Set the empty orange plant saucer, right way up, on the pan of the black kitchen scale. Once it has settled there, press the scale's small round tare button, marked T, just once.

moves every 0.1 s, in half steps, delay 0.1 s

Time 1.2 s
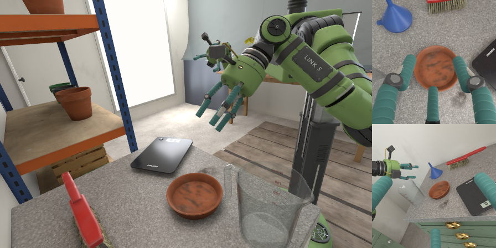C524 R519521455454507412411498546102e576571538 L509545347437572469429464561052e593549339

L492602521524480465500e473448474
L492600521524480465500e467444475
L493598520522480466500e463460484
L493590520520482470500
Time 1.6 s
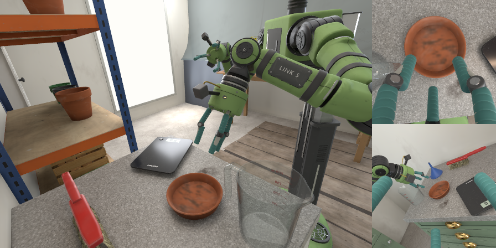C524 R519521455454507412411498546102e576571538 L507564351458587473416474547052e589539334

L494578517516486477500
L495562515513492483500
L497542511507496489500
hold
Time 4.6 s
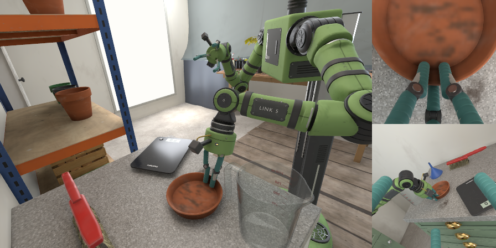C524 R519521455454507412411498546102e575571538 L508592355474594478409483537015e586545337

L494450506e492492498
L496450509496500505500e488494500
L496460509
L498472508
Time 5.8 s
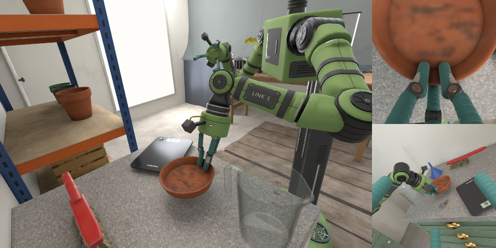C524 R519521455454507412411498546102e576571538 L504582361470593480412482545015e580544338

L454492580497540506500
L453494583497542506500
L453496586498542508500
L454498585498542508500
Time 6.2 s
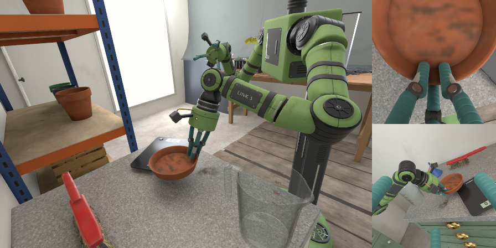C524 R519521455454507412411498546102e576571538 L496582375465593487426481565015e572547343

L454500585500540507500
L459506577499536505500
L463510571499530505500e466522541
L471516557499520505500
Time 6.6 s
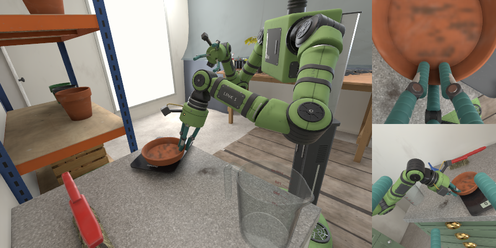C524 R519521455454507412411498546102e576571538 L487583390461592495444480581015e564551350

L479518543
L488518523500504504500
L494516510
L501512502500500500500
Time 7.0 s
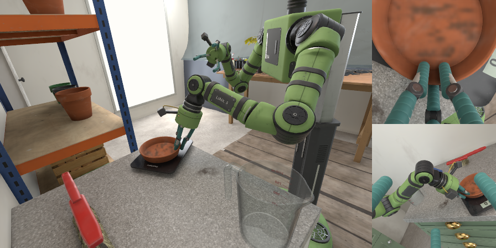C524 R519521455454507412411498546102e576571538 L484587396460592498450480584015e560554356

L503508501500500496500
L503502501
hold
hold
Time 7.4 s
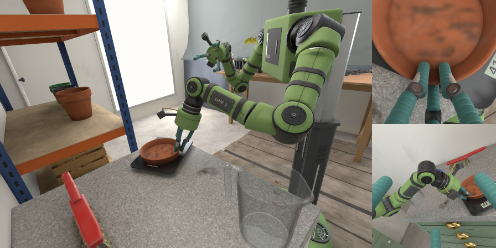C524 R519521455454507412411498546102e576571538 L483589396462592498450481584015e559554357

L500496500499500503500
hold
hold
hold
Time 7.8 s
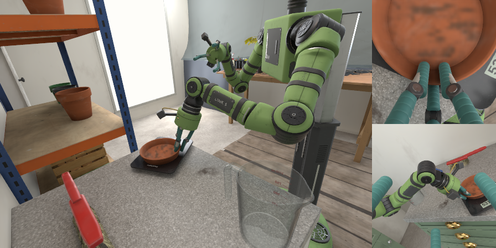C524 R519521455454507412411498546102e576571538 L483589396462592498450481584015e559554357

L503496501
hold
hold
hold
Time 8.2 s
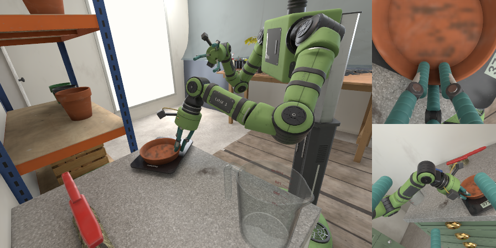C524 R519521455454507412411498546102e576571538 L484589397462592498450481584015e559554357

L500496500499500503512
L500500500500500500500
hold
hold
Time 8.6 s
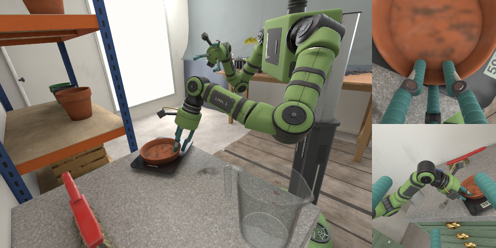C524 R519521455454507412411498546102e576571538 L484588397461592498450481584027e559554357

L500502500500500500506
L503498501
L505490501501500497507
L510478501
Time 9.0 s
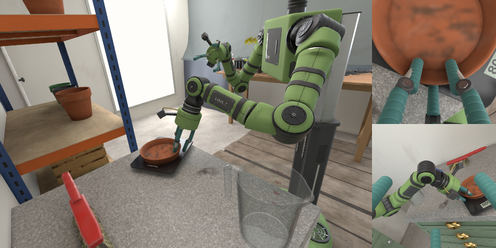C524 R519521455454507412411498546102e576571538 L484588397462592498450481584036e559554357

L512462500501500497500
L497460515501504497500
L475468540501508497496
L451484566501514497500
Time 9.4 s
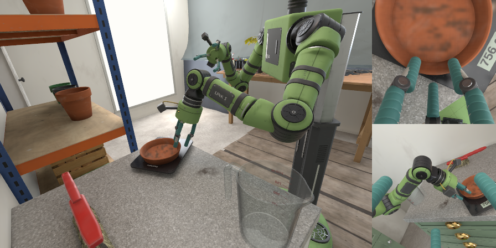C524 R519521455454507412411498546102e576571538 L485582398463593499450481585040e558553356

L437494579499516498490
L432500582499518498500
L431502580499518498494
L435508575499516498500
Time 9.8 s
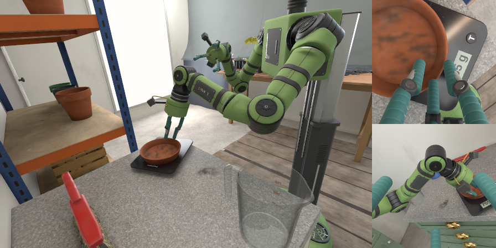C524 R519521455454507412411498546102e576571538 L474582411465594502458482589025e547551367

L439512570500516500500
L449516560500512500500
L462516546500510500500
L477514528500506500500
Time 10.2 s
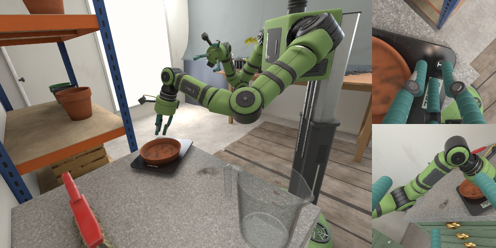C524 R519521455454507412411498546102e576571538 L464584423466594505466483593022e538548379

hold
hold
hold
hold
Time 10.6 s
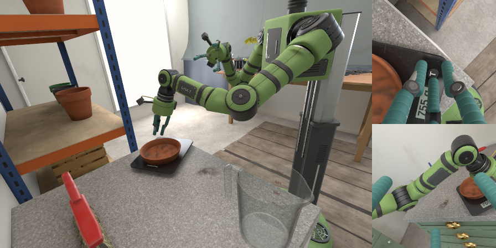C524 R519521455454507412411498546102e576571538 L462585426467594505468483593022e536548383

hold
L496506500
L491510501
L489518502
L489520502
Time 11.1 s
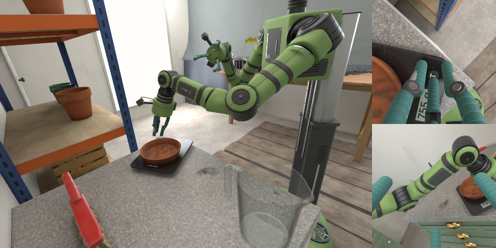C524 R519521455454507412411498546102e576571538 L461586426466594506468483593022e536548383

L494524501
L497522499
L500518500
L500510500
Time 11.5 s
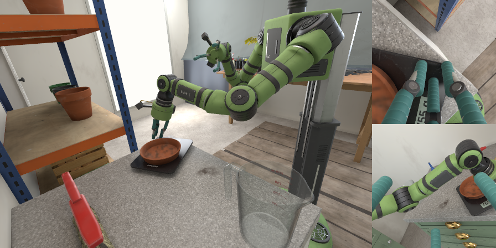C524 R519521455454507412411498546102e576571538 L460589426466594506468483593022e536548384

L502492499
L503468498500500500514
L512432497
L525404495500500500540
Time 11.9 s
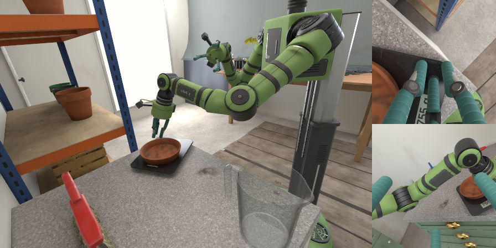C524 R519521455454507412411498546102e576571538 L460587426466594505468483593022e536548384

L545390494500500500540e495480480
L557396490500500500540
L561410490502500499540
L558426489501500497540e498472462
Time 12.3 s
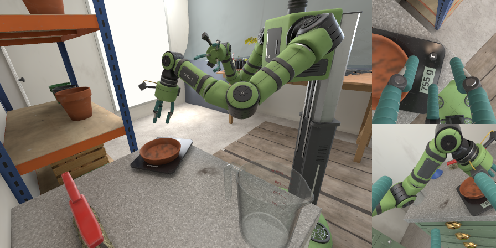C524 R519521455454507411411498546102e576571538 L468568425466594506468483593058e535545380

L551446491499500498536e497466460
L540462493e497464460
L525480495e499476475
hold
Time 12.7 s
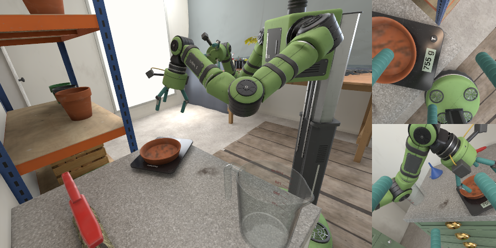C524 R519521455454507411411498546102e576571538 L476559423466594506469483593102e535540373

hold
hold
hold
hold
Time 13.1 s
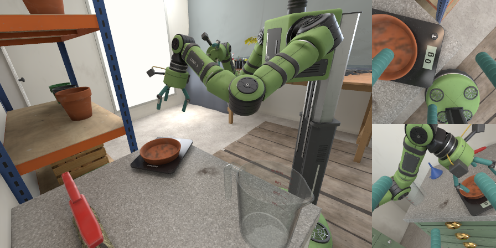C524 R519521455454507412411498546102e576571538 L477559423466594505468483593102e535538372

hold
hold
hold
hold
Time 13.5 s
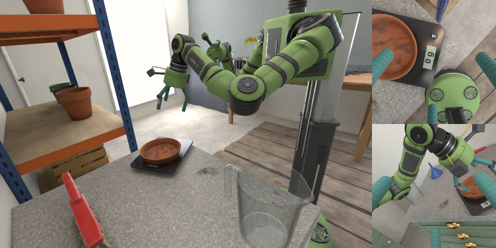C524 R519521455454507412411498546102e576571538 L477558423466594506468483593102e535538372

hold
hold
hold
hold
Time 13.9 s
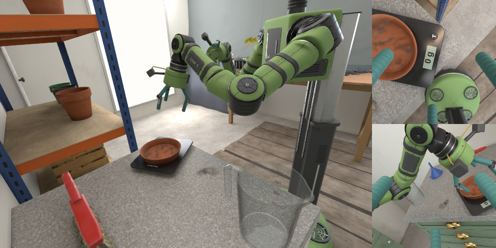C524 R519521455454507412411498546102e576571538 L477558423466594506468483593102e535538372

done
